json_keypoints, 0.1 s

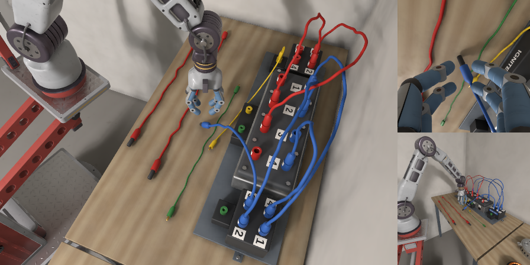R 482 -481 95, -9 -9 -99, 63 -77 1, 23, tips 18 -20 147, 18 19 147, -18 20 147, -18 -20 147. Base. Camera 30 -827 852, 41 34 -85, 64 -77 1
{"arm": {"points": [493.0, -470.2, 213.7, 467.9, -464.6, 94.5, 495.3, -498.2, 95.0], "thumb": [18.4, -19.9, 147.0], "index": [18.4, 19.5, 146.8], "middle": [-18.4, 19.5, 146.5], "ring": [-18.4, -19.8, 146.8]}, "base": [0.0, 0.0, 0.000]}

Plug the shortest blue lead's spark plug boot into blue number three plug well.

{"arm": {"points": [489.8, -479.5, 211.0, 468.1, -472.5, 91.9, 491.7, -497.4, 91.1], "thumb": [18.4, -13.2, 144.5], "index": [18.4, 10.9, 143.8], "middle": [-18.4, 11.4, 144.0], "ring": [-18.4, -11.2, 143.8]}, "base": [-0.1, 0.0, 0.000]}
